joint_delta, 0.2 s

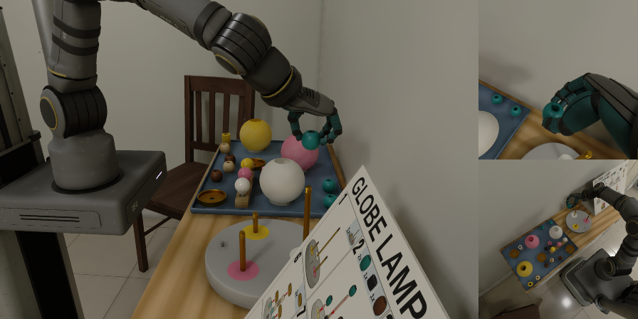R joints 32 17 8 100 51 47 -45, 531 -70 217, 1 48 -88, 100 -1 0, 25, tips 13 20 104, 18 57 105, 3 58 105. Torso joints 505. Base. Camera 479 -659 410, -12 92 -38, 99 12 -3

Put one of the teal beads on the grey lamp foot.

R535500469499510488511485t500515496i500492497m501493498 B500500500
